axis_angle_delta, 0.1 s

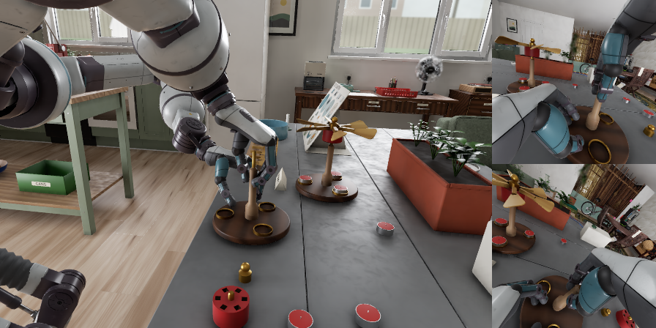R 697 -73 129, 0 2 -100, 87 -49 0, 7, tips 21 41 153, 34 68 154, 8 68 154. L 679 -10 43, 12 -69 -71, -99 -1 -16, 33, tips 23 -31 153, 34 -85 155, 9 -85 154. Base. Camera 587 -752 406, 13 93 -34, 99 -12 3

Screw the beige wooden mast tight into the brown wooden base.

right position: 0.1 -0.1 -0.2; rotation: -0.02 0.02 -1.00 31.5; gripper: 0.0; thumb: 0.1 1.1 -0.4; index: -0.1 -0.5 -0.2; middle: 0.0 -0.4 -0.2
left position: 0.0 0.0 -1.0; rotation: 0.99 0.12 -0.09 0.4; gripper: 4.1; thumb: -1.2 0.8 0.1; index: 0.0 0.0 0.0; middle: 0.0 0.0 0.0
base: 0.0 0.0 0.0
